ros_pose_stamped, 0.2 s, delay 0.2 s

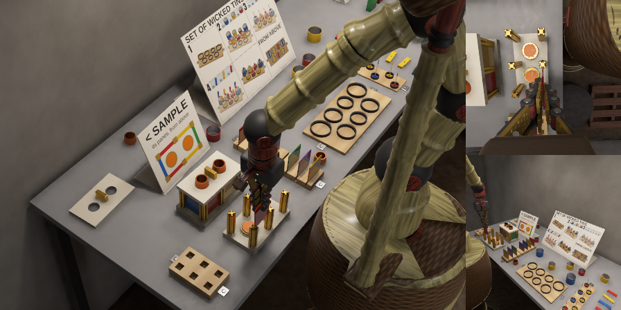R 271 192 166, 0 -9 -100, -100 -9 0, 2. Base. Camera -300 985 1398, 44 -52 -74, -75 -66 2
pose: {position: {x: 0.2712, y: 0.1916, z: 0.1663}, orientation: {x: 0.737, y: -0.675, z: 0.031, w: 0.030}}
gripper: {position: 0.0017}
base: {forward: 0.0000, left: 0.0000, turn_left: 0.000}

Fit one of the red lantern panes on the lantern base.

pose: {position: {x: 0.2709, y: 0.1831, z: 0.1353}, orientation: {x: 0.738, y: -0.675, z: -0.004, w: -0.002}}
gripper: {position: 0.0000}
base: {forward: 0.0000, left: 0.0002, turn_left: 0.000}
